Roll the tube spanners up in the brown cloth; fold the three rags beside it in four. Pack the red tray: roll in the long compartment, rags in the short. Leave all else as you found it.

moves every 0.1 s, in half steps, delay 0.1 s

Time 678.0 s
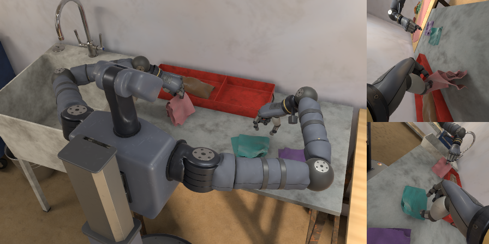C544 R562758508491599504408490539026t515518625i515575626m507543574r490540566l479539559e583720422 L482754562527590534412510546000t515461623i517445623m507455563r490457556l478458551e370719552

L522462497500498502500
L524464496500496502500
L524464498502496501500
L524466498502498501500
L522470499500498502500
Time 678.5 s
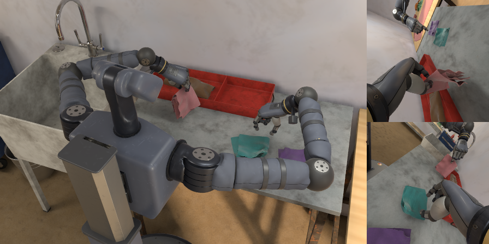C544 R562758508491599504408490539026t515518625i515575626m507543574r490540566l479539559e583720422 L488744561525590535411507544000t515461623i517445623m507455563r490457556l478458551e378715555

L522474499
L520476499500498500500
L518480500500498500500
L510488500
hold
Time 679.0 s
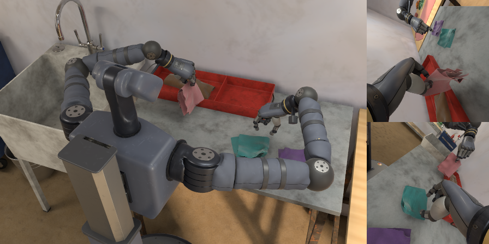C544 R562758508491599504408490539026t515518625i515575626m507543574r490540566l479539559e583720422 L493739561524590536410507543000t515461623i517445623m507455563r490457556l478458551e383712557

hold
hold
hold
hold
hold
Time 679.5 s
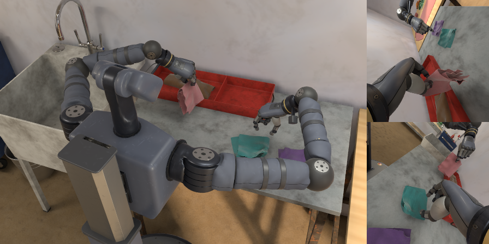C544 R562758508491599504408490539026t515518625i515575626m507543574r490540566l479539559e583720422 L493739561524590536410507543000t515461623i517445623m507455563r490457556l478458551e383712557

hold
hold
L500498500
hold
hold
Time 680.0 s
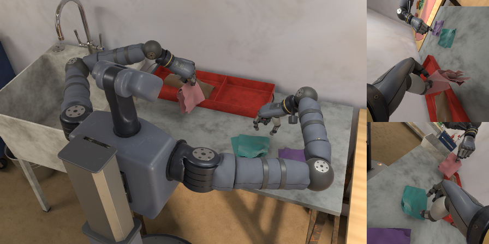C544 R562758508491599504408490539026t515518625i515575626m507543574r490540566l479539559e583720422 L493739561524590536410507543000t515461623i517445623m507455563r490457556l478458551e383712557

L500500500
hold
hold
hold
hold
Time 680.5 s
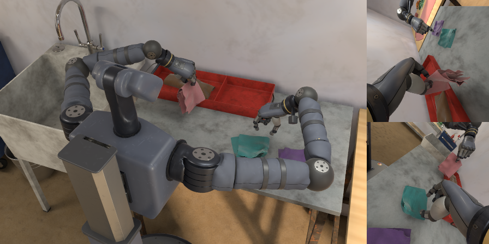C544 R562758508491599504408490539026t515518625i515575626m507543574r490540566l479539559e583720422 L493739561524590536410507543000t515461623i517445623m507455563r490457556l478458551e383712557

hold
hold
hold
hold
hold
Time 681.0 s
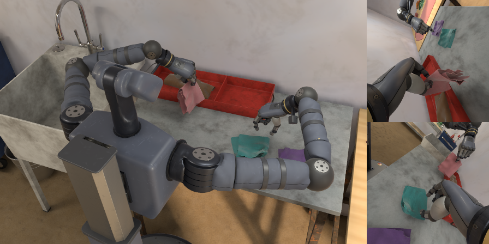C544 R562758508491599504408490539026t515518625i515575626m507543574r490540566l479539559e583720422 L493739561524590536410507543000t515461623i517445623m507455563r490457556l478458551e383712557

hold
hold
hold
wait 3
L515496503500498500500e511492503
L530492505e531488507
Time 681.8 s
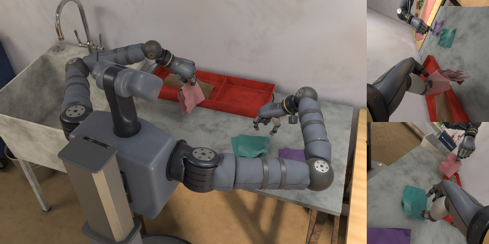C544 R562758508491599504408490539026t515518625i515575626m507543574r490540566l479539559e583720422 L494738561524590536410507542000t515461623i517445623m507455563r490457556l478458551e385712557

L543490506500498500500e539490509
L547490507500496498500
L547490507
L545490506
L543490506500498500500
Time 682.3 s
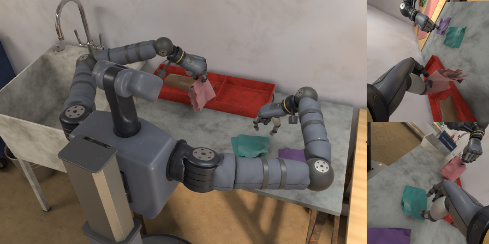C544 R562758508491599504408490539026t515518625i515575626m507543574r490540566l479539559e583720422 L506736563523590536409508540000t515461623i517445623m507455563r490457556l478458551e397710559

L536492506
L519494504500498498500
L504498501
hold
hold
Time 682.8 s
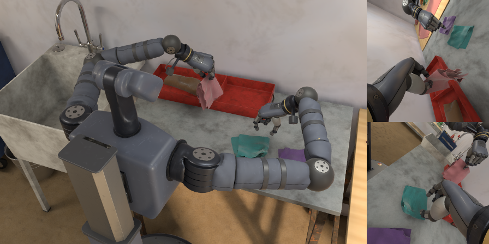C544 R562758508491599504408490539026t515518625i515575626m507543574r490540566l479539559e583720422 L512735564523590536408509539000t515461623i517445623m507455563r490457556l478458551e402709559

hold
R500500498
R497500495 B502500500
R494500491 B505500500
R493500489 B508500500
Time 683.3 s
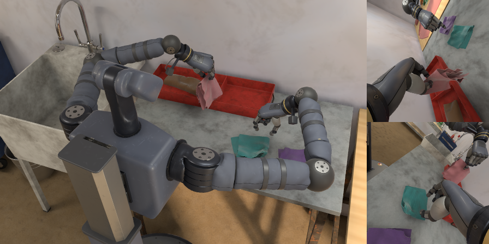C544 R562757507491599504408490539026t515518625i515575626m507543574r490540566l479539559e584720422 L512735565524590536408509539000t515461623i517445623m507455563r490457556l478458551e402709560

R492500485 B509500500
R491500482 B510500500
R489500478 B512500500
R488500476 B514500500
R488500476 B515500500
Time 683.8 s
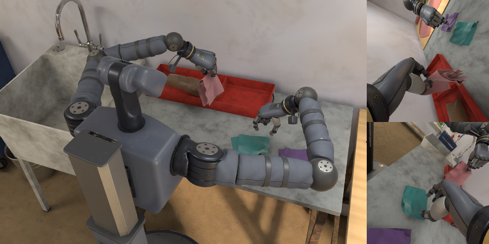C544 R562757508491599504408490539026t515518625i515575626m507543574r490540566l479539559e586719422 L515735570524590536408509539000t515461623i517445623m507455563r490457556l478458551e405709565

R486500475 B515500500
R485500473 B515500500
R485500471 L500498498 B515500500
R485498473 B515500500
R488500476 B514500500
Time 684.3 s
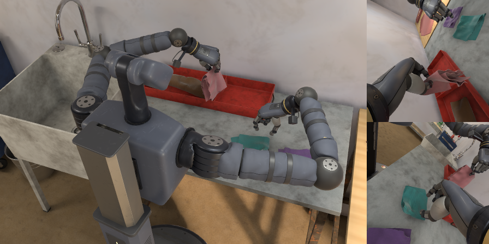C544 R562757508491599504408490539026t515518625i515575626m507543574r490540566l479539559e589718422 L519735578524590536408509539000t515461623i517445623m507455563r490457556l478458551e409709572

R489500478 B513500500
R489500478 B512500500
R489498480 B511500500
R492498485 B509500500
R493500489 B507500500
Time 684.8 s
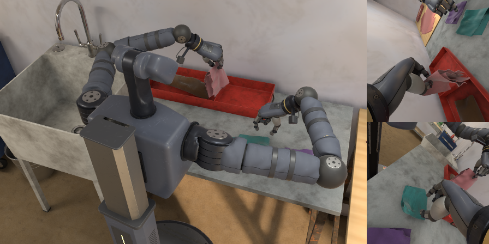C544 R563758508491599504408490539026t515518625i515575626m507543574r490540566l479539559e591716422 L522735583524590536408509539000t515461623i517445623m507455563r490457556l478458551e412709578

R496500491 B504500500
B502500500
hold
R498500499
R498500500
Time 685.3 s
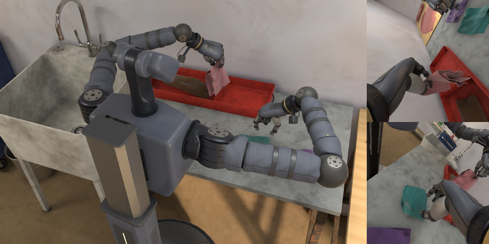C544 R563758508491599504408490539026t515518625i515575626m507543574r490540566l479539559e592716422 L522735584524590536408509539000t515461623i517445623m507455563r490457556l478458551e413709579

hold
hold
hold
hold
hold
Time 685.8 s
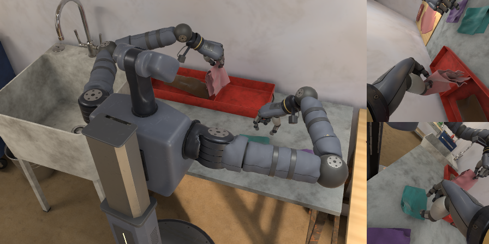C544 R562758508491599504408490539026t515518625i515575626m507543574r490540566l479539559e592716422 L522735584524590536408509539000t515461623i517445623m507455563r490457556l478458551e413709579

hold
hold
hold
hold
hold
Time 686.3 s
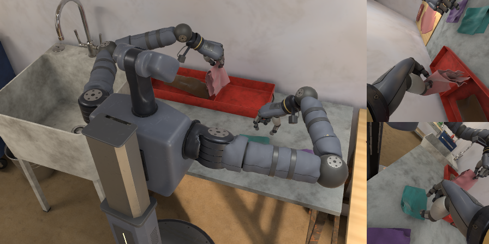C544 R562758508491599504408490539026t515518625i515575626m507543574r490540566l479539559e592716422 L522735584524590536408509539000t515461623i517445623m507455563r490457556l478458551e413709579

hold
hold
hold
hold
L517500502
L536500504
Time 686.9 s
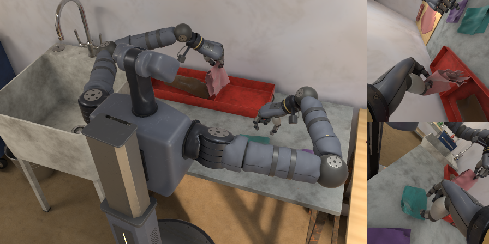C544 R562758508491599504408490539026t515518625i515575626m507543574r490540566l479539559e592716422 L522735584524590536408509539000t515461623i517445623m507455563r490457556l478458551e413709579

L546500503
L550500502
L553500499502498501500
L555500499
L559500498
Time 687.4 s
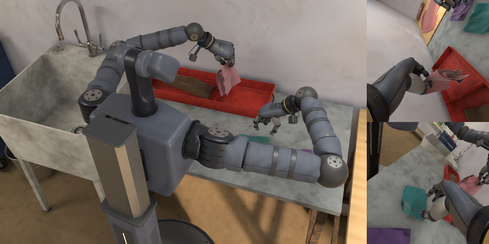C544 R562758508491599504408490539026t515518625i515575626m507543574r490540566l479539559e592716422 L536735585522590536408507538000t515461623i517445623m507455563r490457556l478458551e429708578

L561500498
L563500495
L562500491e563488481
L561500489
L559500488t501493498i501506498
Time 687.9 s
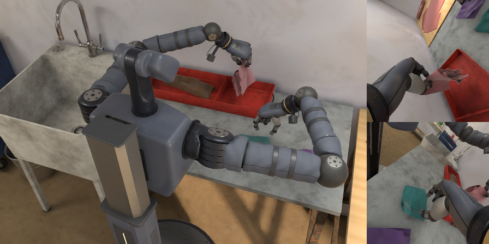C544 R562757508491599504408490539026t515518625i515575626m507543574r490540566l479539559e592716422 L554735583522590536408507538000t515461623i517445623m507455563r490457556l478458551e446706572

L558502484t501495498i501505499
L557502482t500496499i500504499
L555504482e556486468
L551506481t500495499i500505499e550480467
L547506482t501493498i501506498e545490466
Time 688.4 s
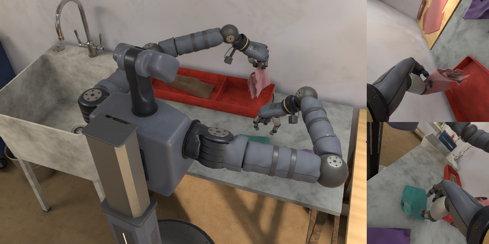C544 R562758508491599504408490539026t515518625i515575626m507543574r490540566l479539559e592716422 L570736579522590536408507538000t515461623i516445624m507455563r490457556l478458551e461704563

L545508481t501494498i501505498
L541508482500498500500i501506498
L533508484
L518504491
hold
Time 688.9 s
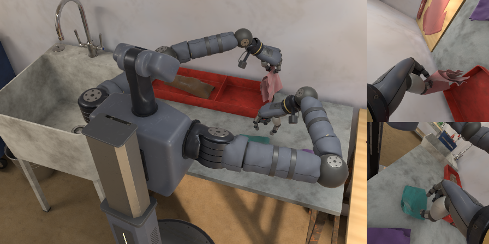C544 R563758508491599504408490539026t515518625i515575626m507543574r490540566l479539559e592716422 L581738574522590537407507537000t515461623i517445624m507455563r490457556l478458551e471705555

L498498500
hold
hold
L500508500
L499518502500502500500
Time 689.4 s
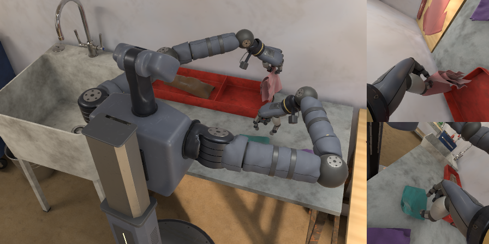C544 R562758508491599504408490539026t515518625i515575626m507543574r490540566l479539559e592716422 L581738574522590537408507537000t515461623i517445624m507455563r490457556l478458551e471705555

L497522503
L495524503
L490524502
L488522503
L483522506500500498500
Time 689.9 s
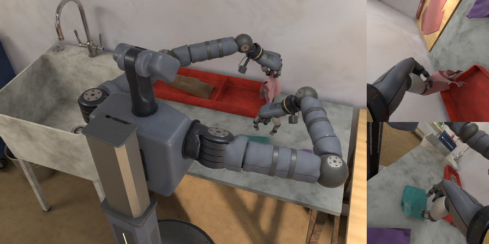C544 R562758508491599504408490539026t515518625i515575626m507543574r490540566l479539559e592716422 L580744575522590537408507538000t515461623i517445624m507455563r490457556l478458551e470708557

L478524510
L474522510498500499500
L475520508497500497500e467506525
L475522508499500496500e464510523
L477520508499500496500e470516520
